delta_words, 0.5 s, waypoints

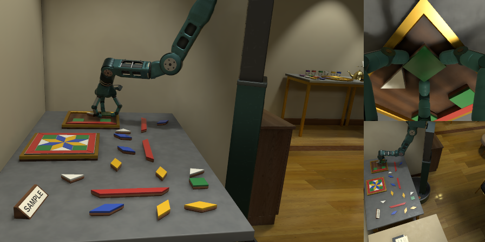R -326 404 1467, 0 100 1, 45 1 -90, 50, tips 0 -33 143, 29 16 142, -29 17 142. Base. Camera 419, 2 27 96, 100 -7 0

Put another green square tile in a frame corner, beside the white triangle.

R up 1 tipnear 1 open 4t500497504i501501503m498500504 B500500500
